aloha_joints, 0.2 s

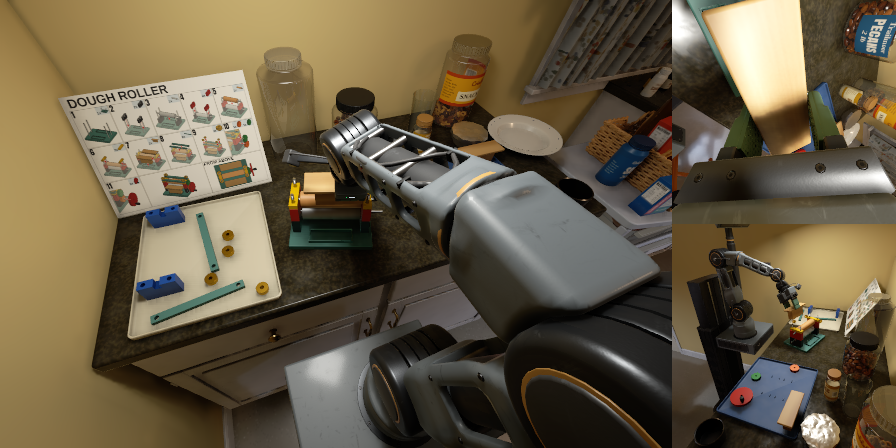R joints -4 -21 131 -17 41 -59, 405 -16 207, 50 -17 -85, 81 -26 53, 48. Torso joints 520. Base. Camera 11 142 602, 59 -20 -78, -32 -95 0
[-0.062, -0.362, 2.288, -0.305, 0.719, -1.022, 0.51, 0.520, 0.000, 0.000, 0.000]

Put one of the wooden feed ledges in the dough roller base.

[-0.159, -0.331, 2.409, -0.457, 0.607, -0.770, 0.40, 0.520, 0.000, 0.000, 0.000]
